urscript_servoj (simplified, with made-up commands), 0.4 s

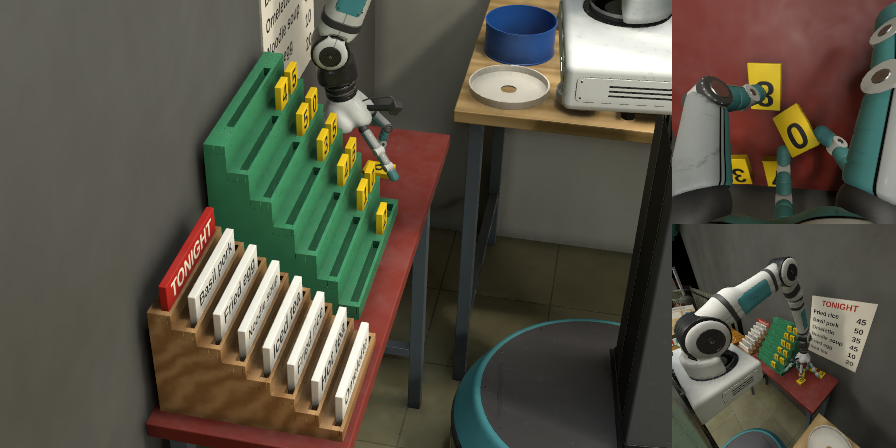R joints 3 59 100 -10 32 -20, 519 -49 43, -18 -9 -98, 88 44 -20, 73, tips 0 -44 146, 109 -35 133, 27 36 147, -27 36 146, -111 -36 131. Torso joints 779. Base. Camera 287 1773 1191, 12 -81 -58, -99 -14 -1
servoj([0.0549, 1.0324, 1.7429, -0.1825, 0.5536, -0.3514])
rq_move(137)
set_thumb([0.000, -0.044, 0.146])
set_index([0.109, -0.035, 0.133])
set_middle([0.027, 0.036, 0.147])
set_ring([-0.027, 0.036, 0.146])
set_little([-0.111, -0.036, 0.131])
set_torso([0.779])
set_base([0.000, 0.000, 0.0000])

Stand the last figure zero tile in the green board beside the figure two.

servoj([0.0570, 1.0241, 1.7522, -0.1835, 0.5540, -0.3522])
rq_move(139)
set_index([0.109, -0.036, 0.133])
set_middle([0.026, 0.036, 0.147])
set_ring([-0.026, 0.036, 0.146])
